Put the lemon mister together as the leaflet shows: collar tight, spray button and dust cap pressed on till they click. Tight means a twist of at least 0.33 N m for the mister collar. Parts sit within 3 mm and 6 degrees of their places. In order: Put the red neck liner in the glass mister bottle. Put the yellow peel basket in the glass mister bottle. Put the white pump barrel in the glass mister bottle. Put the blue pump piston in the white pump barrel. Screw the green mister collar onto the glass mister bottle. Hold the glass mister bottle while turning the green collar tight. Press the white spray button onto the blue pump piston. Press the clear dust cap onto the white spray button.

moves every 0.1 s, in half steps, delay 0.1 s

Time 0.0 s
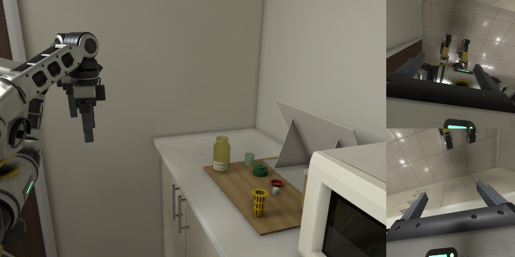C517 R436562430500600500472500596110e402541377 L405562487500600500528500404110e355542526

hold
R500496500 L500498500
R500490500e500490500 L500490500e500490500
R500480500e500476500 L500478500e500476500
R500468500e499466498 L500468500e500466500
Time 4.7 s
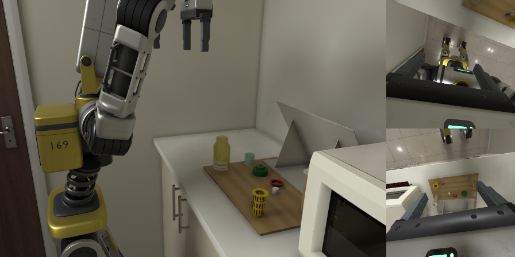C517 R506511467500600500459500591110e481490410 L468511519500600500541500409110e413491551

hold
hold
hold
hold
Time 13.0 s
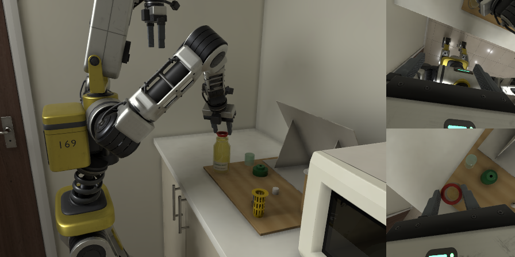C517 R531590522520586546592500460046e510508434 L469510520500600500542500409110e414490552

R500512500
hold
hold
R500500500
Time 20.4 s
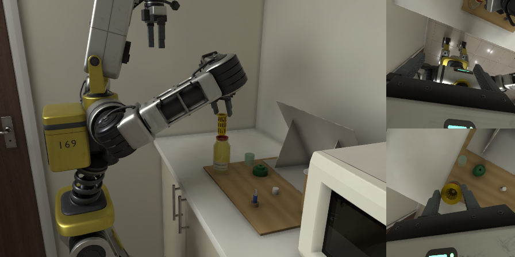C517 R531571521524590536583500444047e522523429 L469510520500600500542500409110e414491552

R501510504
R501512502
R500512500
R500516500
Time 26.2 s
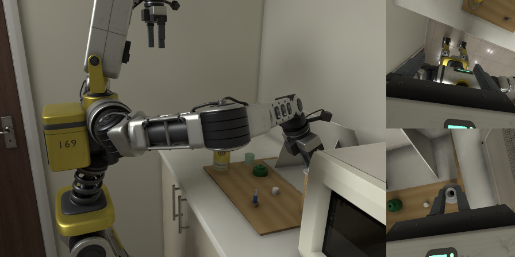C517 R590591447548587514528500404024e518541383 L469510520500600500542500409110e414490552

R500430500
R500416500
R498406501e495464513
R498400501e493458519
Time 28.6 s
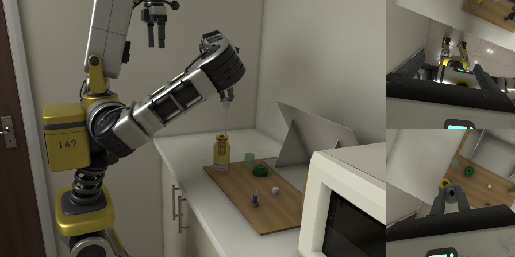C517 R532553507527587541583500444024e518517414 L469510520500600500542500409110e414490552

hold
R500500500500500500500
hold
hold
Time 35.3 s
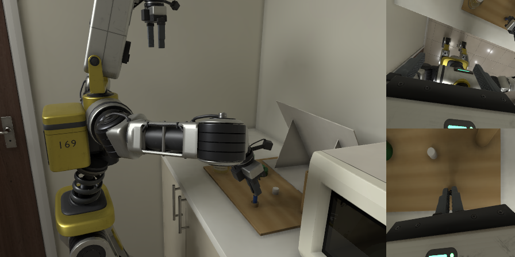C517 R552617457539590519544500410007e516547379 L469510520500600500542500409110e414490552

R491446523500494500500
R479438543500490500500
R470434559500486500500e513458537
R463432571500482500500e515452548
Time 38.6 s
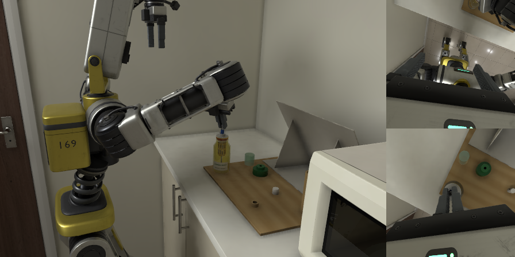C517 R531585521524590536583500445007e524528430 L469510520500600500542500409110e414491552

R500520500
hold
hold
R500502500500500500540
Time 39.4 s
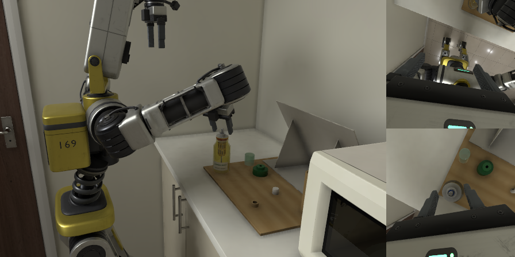C517 R531588521524590537583500445070e524529430 L469510520500600500542500409110e414491552

hold
R502496499
R504478499498498501500
R515460497496496501500
R544464494490488499500
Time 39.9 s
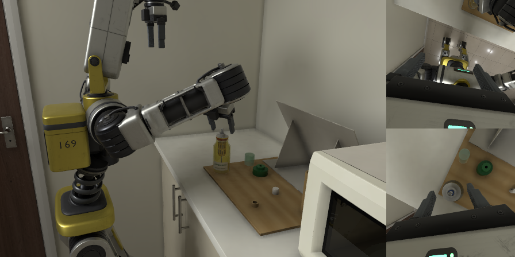C517 R531585521524590536584500445070e524528429 L469510520500600500542500409110e414491552

R574482489483478500500
R585514486478472503500
R582540486475468502500
R573558487473464503500
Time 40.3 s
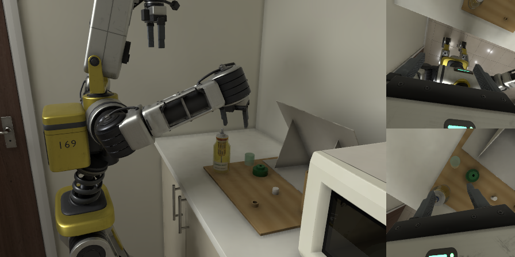C517 R547584518517595527592494461070e526533433 L469510520500600500542500409110e414491552

R566568487475462505500
R559576487476462507500
R553582486476464507500
R544584490480466506500
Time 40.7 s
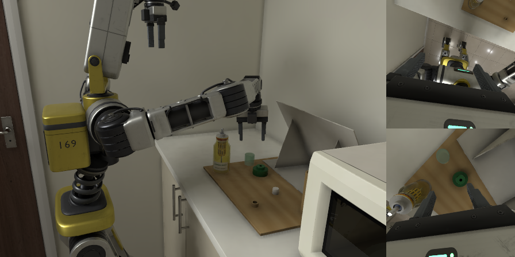C517 R561599515507599511599495489070e526545446 L469510520500600500542500409110e414491552

R534582494483470507500
R523566494489478505500
R511546498494488502500
R505524497496494501500
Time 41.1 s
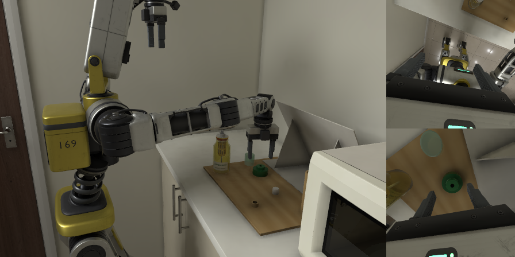C517 R567615514500600501600500509070e523556456 L469510520500600500542500409110e414491552

R502510499
hold
hold
hold
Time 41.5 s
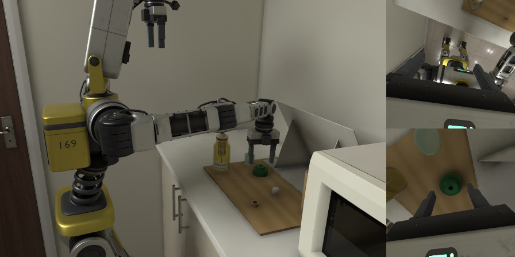C517 R568617513500600500599500511070e523557458 L469510520500600500542500409110e414491552

R501516502
R501534502
R499542503
R501538502
R500528500
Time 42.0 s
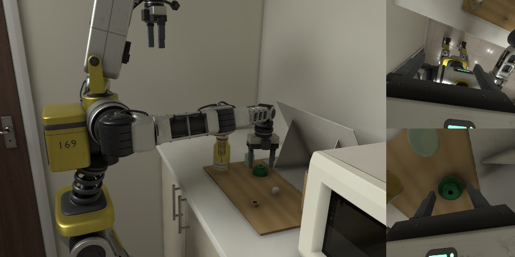C517 R568624514500600500599500511070e522561459 L469510520500600500542500409110e414491552

R499520498
R500510500
hold
hold
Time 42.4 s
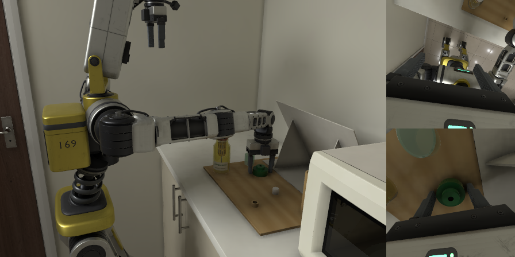C517 R568628514500600500599500511070e522563459 L469510520500600500542500409110e414491552

hold
R500500500500500500481 L500500500500500500482
hold
hold
hold
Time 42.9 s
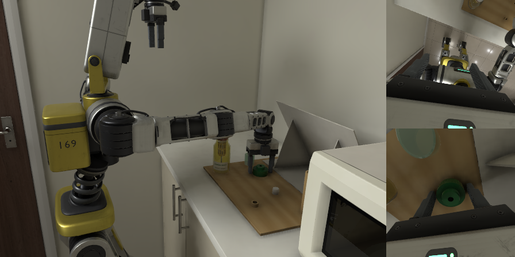C517 R568628514500600500599500511070e522563459 L469510520500600500542500409092e414491552

hold
hold
hold
hold
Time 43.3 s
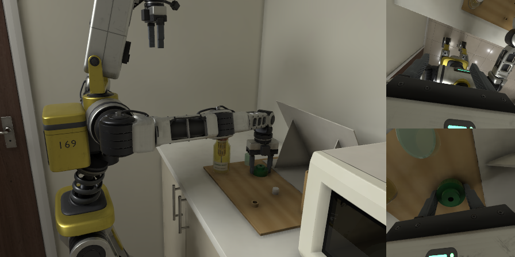C517 R568628514500600500599500511057e522563459 L469510520500600500542500409092e414491552

R497488499500496500500 L506512501497498499500
R491468501500486500500 L519534504492492498500e517516537
R482452502500468500500 L533556509484486498500e534534564
R473446506500446500500 L543572514478482500500e537546576
R470444506500430500500 L549582515471476500500
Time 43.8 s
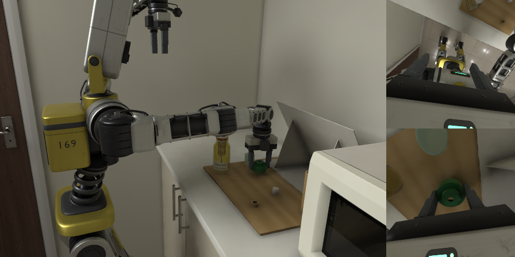C517 R565620514500600500596500529057e524556455 L474519521501600491548492413092e420497563

R471446503500424500500 L551584514468472500500
R475450502498422501500 L552582516466472503500
R478452503499422503500 L552582516463472506500e509548549
R479452505499422503500 L553582518461470507500e507550546
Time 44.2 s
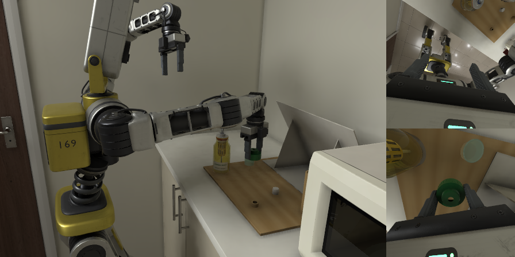C517 R559608515501600500564500577057e525550451 L486538525503595468565474429092e423508576

R481452503500422500500 L552580516461470510500e511554545
R481454503500420500500 L551580514460470512500e516558542
R482456502500420500500 L551580514458470513500e518560538
R479456502498422501500 L551580514458472516500e524562532
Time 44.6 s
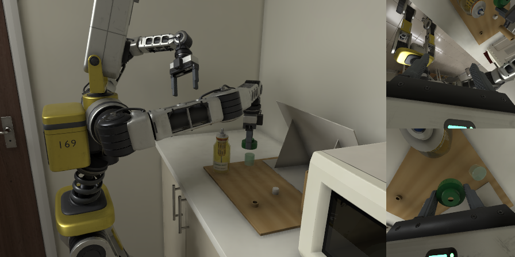C517 R555598516500600500509500600057e525545450 L497556528506581442582462456092e427520585

R478454503498422501500 L552578516459474518500e529562526
R475454505500422500500 L552578516458476521500e536566521
R472456505500422500500 L551578514457478522500e540570516
R465456505500422500500 L549578513460482522500
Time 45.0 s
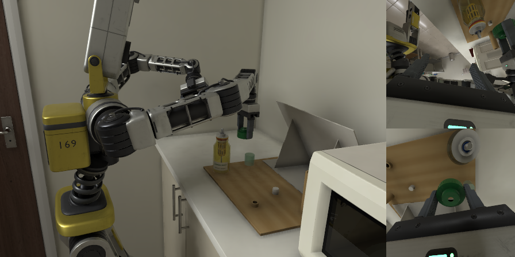C517 R549588517501600500451500587057e524540449 L508573531509559420593467485092e435535590

R457458507498422501500e492474498 L550580510461484521500
R457466507498432501500 L549580505462486523500
R460480505498450501500 L548582504464488522500
R472490505501470502500 L547582498466490521500
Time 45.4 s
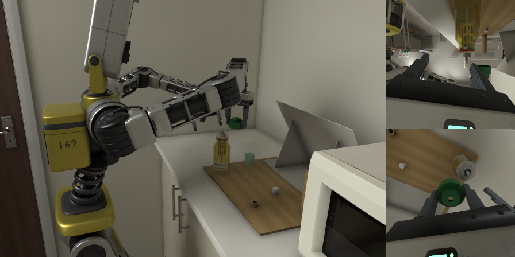C517 R540580518501600500413501549057e523536449 L519591533510535407598482504092e447553589

R487496502501488502500 L545580489470492520500
R496500501500496500500 L535568481477496516500
L522548476483498511500e536546468
L512528478490498507500
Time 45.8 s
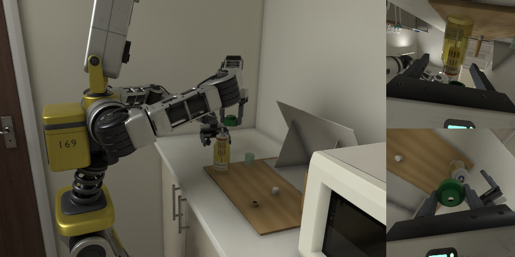C517 R538579518500600500409500540057e523536449 L528607530511516402599498510092e458568581

L505512489
hold
L500500500
hold
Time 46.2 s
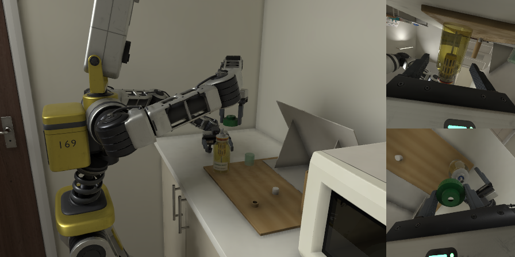C517 R537579519500600500409500541057e523536449 L529610528511514402599500511092e459570580

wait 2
R489500502 L503504479
R478502503 L507506459
R472504502 L508506454
R473506503 L507504459
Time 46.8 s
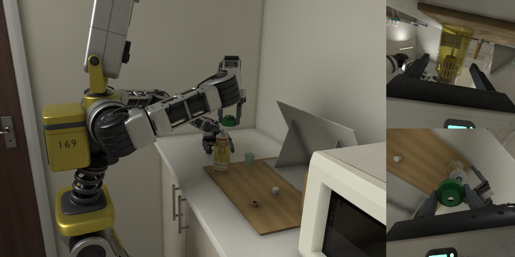C517 R534580519500600500409500541057e523536449 L530611522511514402599500511092e460570579

R479510505 L506504462
R485514503 L504504466
R493516500 L501504480
R497520499
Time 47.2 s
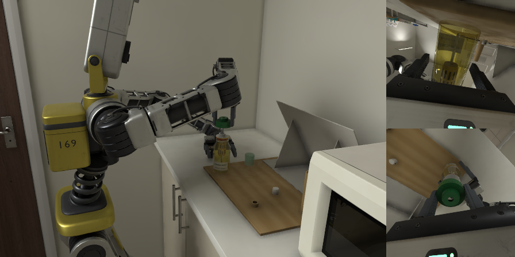C517 R530582520500600500409500541057e523537448 L531612515511514402599500511092e461571577

R498528501
R498532501
R500528500
R502522499
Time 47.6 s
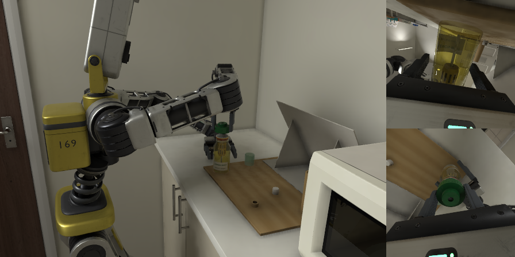C517 R530588520500600500409500541057e524540448 L531612514511514402599500511092e461571577

R500518500
R500518500
R500520500
R500518500
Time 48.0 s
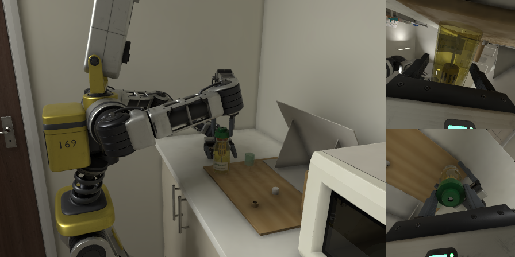C517 R530592520500600500409500541057e525542448 L531612515511514402599500511092e461571577

R500510500
hold
hold
L502500499500500500460
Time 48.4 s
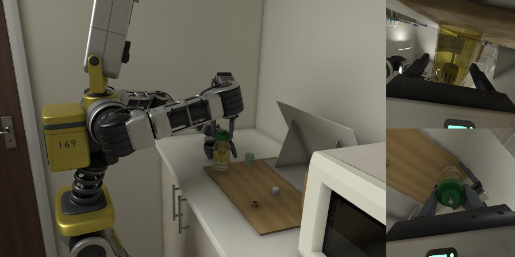C517 R530594520500600500409500541057e525542448 L531612514511514402599500511092e461571577

L502500499500500500460
L500500500500500500460
L501500502500500500460
R500502500500506500500 L501500502500500500490
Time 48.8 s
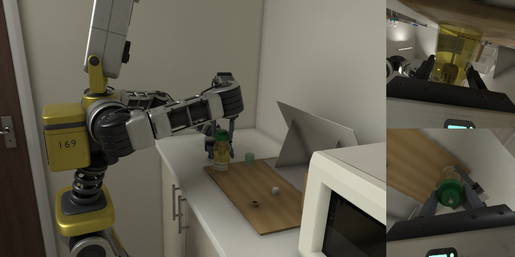C517 R530594520500600500409500541057e525542448 L531612514511514402599500511068e461571577

R500502500500532500500 L501500502500500500490
R500502500500562500500 L501500502500500500490
R500502500500588500500e497488502
R502502499500604500500
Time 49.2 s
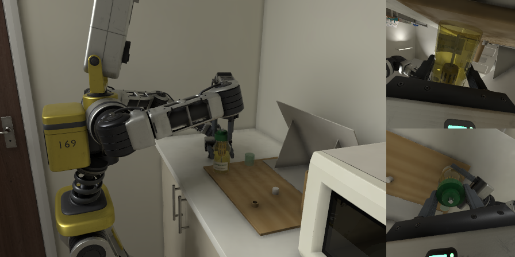C517 R530594520500600500433500575057e525541448 L531612514511514402599500511068e461571577

R502502499500608500500
R502502499500608500500
R502502499500608500500
R502502499500610500500e496486501
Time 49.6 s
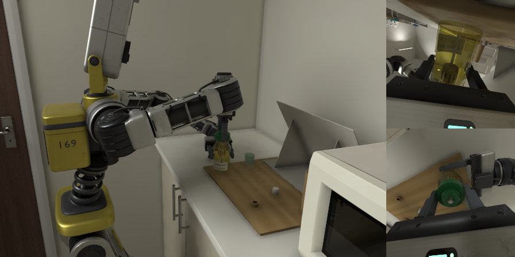C517 R530594520500600500509500600057e524539448 L531612514511515402599500511068e461571577

R502502499500610500500
R502502499500608500500
R502502499500608500500e494482502
R501502497500610500500
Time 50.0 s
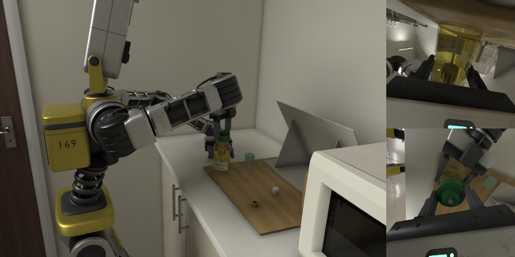C517 R530594520500600500579500561057e523536448 L531612514511515402599500511068e462571577

R501502497500610500500
R501502497500608500500
R501504497498608501500
R501504497497608499500e489480505 L501500502498498501500
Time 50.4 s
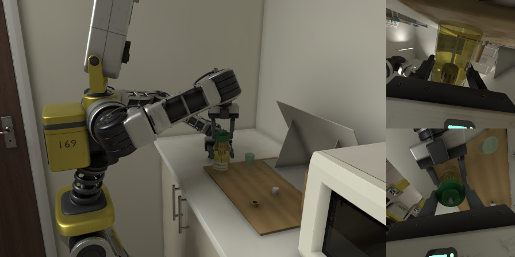C517 R530594520500600501598500482057e522533448 L531612514511515402599500511068e462571577

R501504497497608499500
R499502498497608499500
R499502498498608501500 L501500502
R499502498500608500500
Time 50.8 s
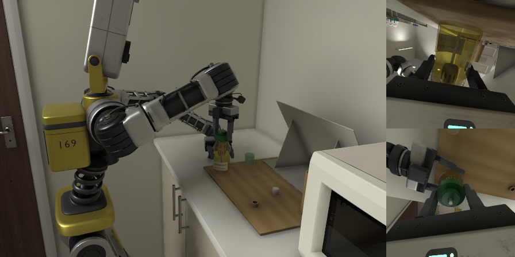C517 R530595520500600501554501416057e519529449 L531612514511514402599500511068e461571577

R498502497499610498500e483474507
R499502498497610499500
R497502499498608501500
R497502499498608501500 L501500502
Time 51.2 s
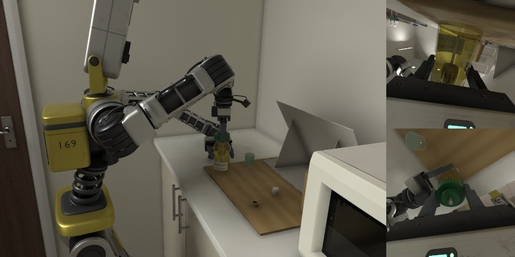C517 R530595520500600500474500403057e516524451 L531612514511514402599500511068e461571577

R497502499500608500500
R497502499500608500500
R497502499500608500500
R498502501500606500500
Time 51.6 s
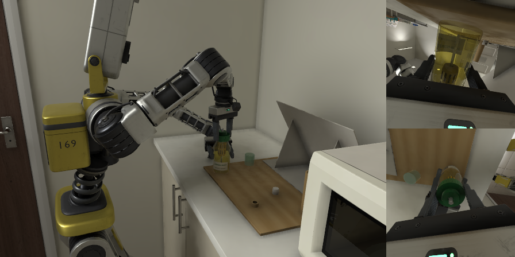C517 R530595520500600500412500453057e513520452 L531612514511514402599500511068e461571577

R498502501500594500500e477480516
R500502500500578500500
R500502500500546500500
hold
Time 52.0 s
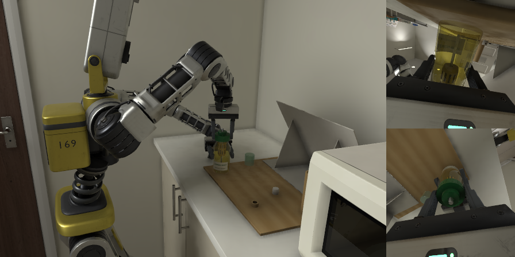C517 R530595520500600500400500507057e509517455 L531612514511514402599500511068e461571577

hold
R500502500500500500513
hold
hold
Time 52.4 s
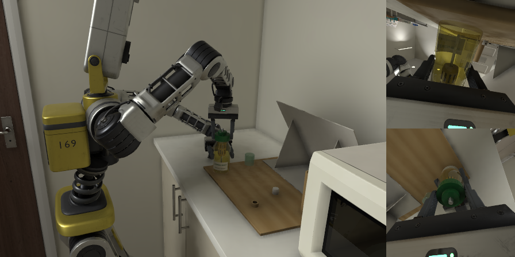C517 R530595519500600500400500509070e509517455 L531612514511514402599500511068e461571577

hold
R500500500500494500500
R500500500500466500500
R500500500500436500500
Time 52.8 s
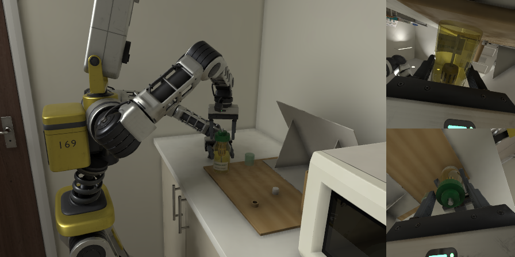C517 R530595520500600500400500497070e509517454 L531612514511514402599500511068e461571577

R500500500500414500500
R501500502500398500500
R500500500500392500500
R500500500500392500500
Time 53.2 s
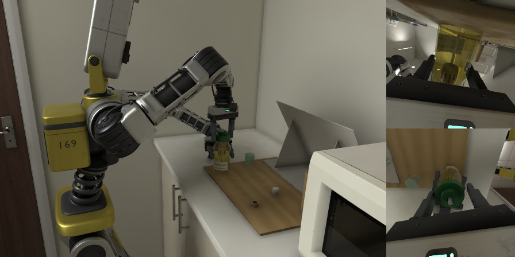C517 R530595520500600500427500431070e514521452 L531612514511514402599500511068e461571577

R500500500500392500500
R500500500500392500500
R500500500500392500500
R500500500500390500500
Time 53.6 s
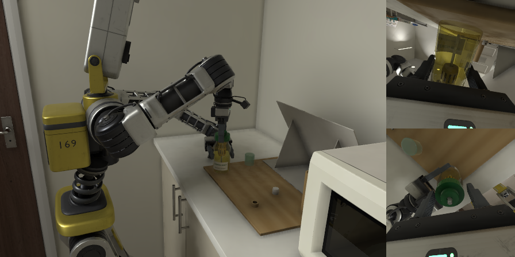C517 R530595519500600500501500400070e518526450 L531612514511514402599500511068e461571577

R500500500500390500500e509514496
R500500500500392500500
R500500500500392500500
R500500500500392500500
